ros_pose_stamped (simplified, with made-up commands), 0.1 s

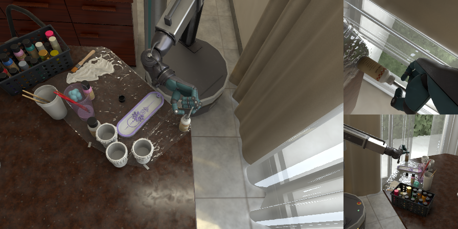R 419 -609 892, 75 -63 -18, 64 77 -2, 6, tips 18 30 104, 18 65 105, 7 36 86, -8 31 77, -18 32 67. Camera 581 -945 1587, -26 38 -89, 72 69 9
pose: {position: {x: 0.4195, y: -0.6087, z: 0.8925}, orientation: {x: 0.255, y: 0.723, z: -0.225, w: 0.601}}
gripper: {position: 0.0058}
thumb: {thumb_x: 0.0178, thumb_y: 0.0298, thumb_z: 0.1038}
index: {index_x: 0.0182, index_y: 0.0654, index_z: 0.1049}
middle: {middle_x: 0.0067, middle_y: 0.0358, middle_z: 0.0856}
ring: {ring_x: -0.0085, ring_y: 0.0311, ring_z: 0.0773}
little: {little_x: -0.0175, little_y: 0.0318, little_z: 0.0673}

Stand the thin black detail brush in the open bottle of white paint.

pose: {position: {x: 0.4017, y: -0.5946, z: 0.8995}, orientation: {x: 0.257, y: 0.732, z: -0.223, w: 0.591}}
gripper: {position: 0.0188}
thumb: {thumb_x: 0.0163, thumb_y: 0.0201, thumb_z: 0.1054}
index: {index_x: 0.0166, index_y: 0.0751, index_z: 0.1049}
middle: {middle_x: 0.0067, middle_y: 0.0362, middle_z: 0.0866}
ring: {ring_x: -0.0086, ring_y: 0.0312, ring_z: 0.0775}
little: {little_x: -0.0175, little_y: 0.0325, little_z: 0.0705}
